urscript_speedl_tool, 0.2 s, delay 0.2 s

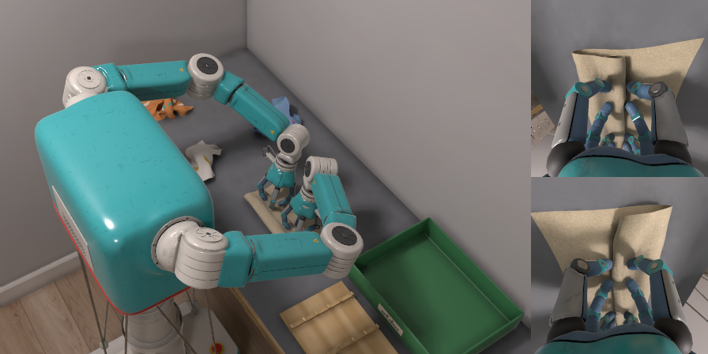R 112 1461 1072, -24 96 -14, -95 -20 23, 32, tips 0 -23 123, 23 0 123, 0 23 123, -23 0 123. L 50 1460 1172, -22 96 -16, 20 21 96, 32, tips 0 23 123, 23 0 123, 0 -23 123, -22 0 123. Base. Camera 1484, 1 76 65, 100 -2 0

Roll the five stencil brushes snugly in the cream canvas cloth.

speedl(in_tool([-0.008, -0.012, -0.002, 0.25, -0.24, 0.00]), a=5) # right
rq_move(191) # right
set_thumb([0.000, 0.000, 0.000]) # right
set_index([0.000, 0.000, 0.000]) # right
set_middle([0.000, 0.000, 0.000]) # right
set_ring([0.000, 0.000, 0.000]) # right
speedl(in_tool([-0.010, 0.008, -0.002, -0.24, -0.22, 0.00]), a=5) # left
rq_move(191) # left
set_thumb([0.000, 0.000, 0.000]) # left
set_index([0.000, 0.000, 0.000]) # left
set_middle([0.000, 0.000, 0.000]) # left
set_ring([0.000, 0.000, 0.000]) # left
set_base([0.000, 0.000, 0.00])
